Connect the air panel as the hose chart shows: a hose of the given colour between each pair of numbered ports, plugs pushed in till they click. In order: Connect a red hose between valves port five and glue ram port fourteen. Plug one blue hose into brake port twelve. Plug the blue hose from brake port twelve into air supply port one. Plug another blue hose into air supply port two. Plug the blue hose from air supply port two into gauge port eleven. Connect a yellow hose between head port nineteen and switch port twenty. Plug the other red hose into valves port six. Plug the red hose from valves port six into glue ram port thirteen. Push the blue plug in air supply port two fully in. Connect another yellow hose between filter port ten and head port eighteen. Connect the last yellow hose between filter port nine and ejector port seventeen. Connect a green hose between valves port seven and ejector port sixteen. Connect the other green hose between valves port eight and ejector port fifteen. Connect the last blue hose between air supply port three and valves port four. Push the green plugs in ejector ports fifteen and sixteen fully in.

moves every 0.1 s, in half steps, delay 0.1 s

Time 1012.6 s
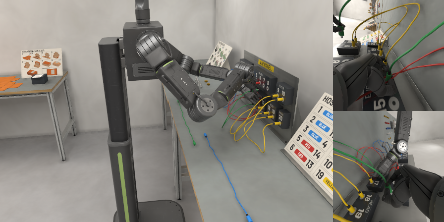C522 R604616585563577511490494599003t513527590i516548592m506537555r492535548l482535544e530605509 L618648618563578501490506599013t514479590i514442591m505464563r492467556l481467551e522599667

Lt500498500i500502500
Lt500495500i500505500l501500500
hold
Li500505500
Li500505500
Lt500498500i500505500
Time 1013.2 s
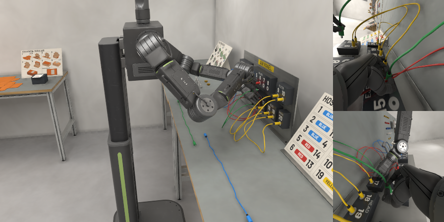C522 R604616585563577511490494599003t513527590i516548592m506537555r492535548l482535544e530605509 L618648618563578501490506599007t514475591i515447592m505464562r492467556l482467550e522599667

Lt500498500i501505500
Lt500497500i500501500
Lt500497500i500499500
Lt501498498i501504498
Lt501489494i502513493m500500498r500500498l500500498
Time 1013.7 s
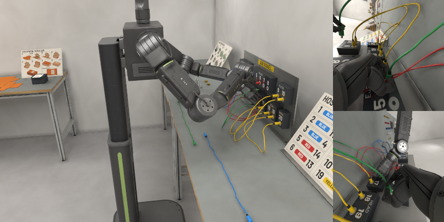C522 R604616585563577511490494599003t513527590i516548592m506537555r492535548l482535544e530605509 L618648618563578501490506599004t514473591i515450592m505464562r492467556l482467550e522599667

Rt502504499 Lt502482489i504519488m500500497
Lt503479487i503520485r500500497
Lt503479487i500518487m500500497l501500498
Li503520485m500500497r500500498
Lt504479487r500500498l501500498
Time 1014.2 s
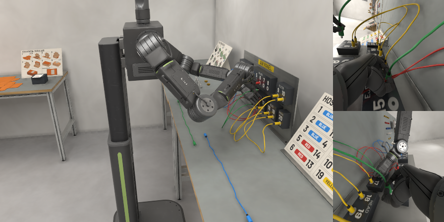C522 R604616585563577511490494599003t514526591i516548592m506537555r492535548l482535544e530605509 L617648618563578501491506599002t514472590i516452592m505464559r492467553l482467548e522599667

L500496500500500500500t504478486i505521483m500500497r500500498l500500498
hold
Lm500500497r500500498l500500498
hold
L499498502m500499498r500500498l500499498
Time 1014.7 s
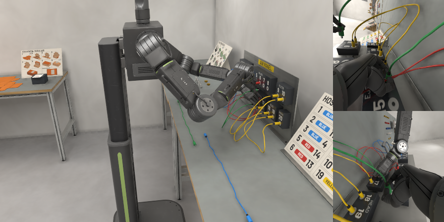C522 R604616585563577511490494599003t515526591i516548592m506537555r492535548l482535544e530605509 L617648618563578501491506599001t514472590i515452593m505464555r492467550l482467545e522599667

L501502503
L505502504
L507500503m500499499r500499499l500499499
L511500505
L513498505
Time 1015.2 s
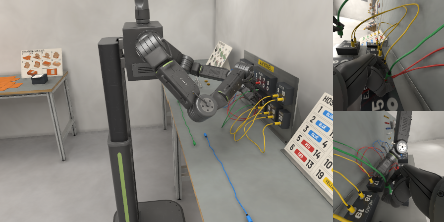C522 R604616585563577511490494599003t515526591i516548592m506537555r492535548l482535544e530605509 L618649618563578501491506599002t514472590i515452593m505462553r492466548l482466543e522599666

L514498508
L516496509r500499499l500499500
L517496507
L519496506
Rt500505498
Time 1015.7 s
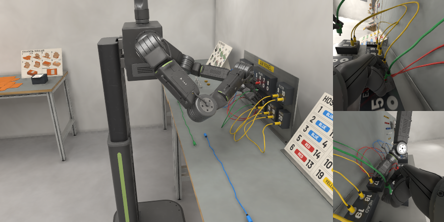C522 R604616585563577511490494599003t515526591i516548592m506537555r492535548l482535544e530605509 L619649618563578501491506599001t515471589i516452592m505462552r492465547l482465543e523599664

Lt503480489i505521484r499499500
L507496503
L500496500
L498496499
hold
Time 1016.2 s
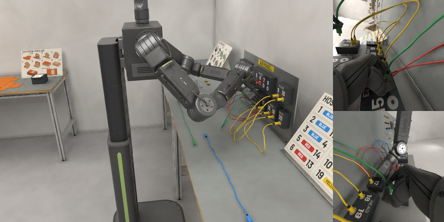C522 R604616585563577511490494599003t514527590i516548592m506537555r492535548l482535544e530605509 L619649618563577501491506599000t515470589i516453592m505462552r491465547l482465542e524599664

L498496499
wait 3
Lt503482490i505519486m500500501
Lt501491496i502509493m500501504r500500502l500500501
Lt500502501i500496498m500501507r500501503l500501504
Lt500508501i499490499m500501508r500501505l501502507
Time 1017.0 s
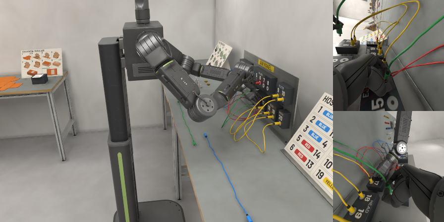C522 R604616585563577511490494599003t514527590i516548592m506537555r492535548l482535544e530605509 L619649618563578501491506599001t514471589i515453592m505462554r491465548l482465543e523599665

L500496500t500508501i499490500l500502507
Lt500508501i499492501m500501503
Lt500503501i500497501m500500502r500500502l499501504
Lt499500500i499500500l499500504
L497496501t500499500i500501500r500500502
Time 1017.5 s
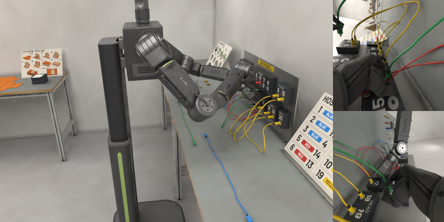C522 R604616585563577511490494599003t514527590i516548592m506537555r492535548l482535544e530605509 L619649618563577501491506599015t514480591i514441592m505464562r491466553l482467549e523599665

L491488501
R499498502 L478476502r500501501
R499498508 L461458506
R499498519 L438444514
R498496532 L418432525l500500499
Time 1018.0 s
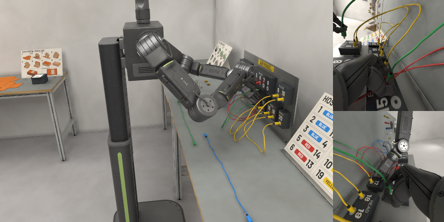C522 R604616585563577511490494599003t514527590i516548592m506537555r492535548l482535544e530605509 L617646618563578501490506599013t514479591i514442592m505464563r491466556l481467553e521598669

R502496544 L405430532500498500500
R504498549e515502547 L400434539500496500500l500500498
R510500556 L405448543499488502500
R514502560 L416466548499476502500
R517504563t500505498i501495497 L425482551500464500500
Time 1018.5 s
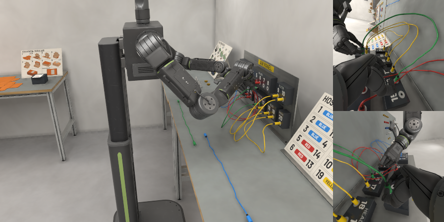C522 R605616593563577511490494599003t514527590i516548592m506537555r492535548l482535544e532605516 L600633625563578503488506599013t514479591i514442592m505463563r492467555l481467551e508596685

R519506564t500506498i501494497m500500499 L432492554500458500500l501500499
R523506559t500507497i501493496r500501499l500500499e529478544 L437496554500456500500
R528506548t501508497m500501498e533470535 L440500551500456500500
R529504534t501508496i501492495 L448500543501460498500
R527504520t502509496i502491495 L461500532501470498500
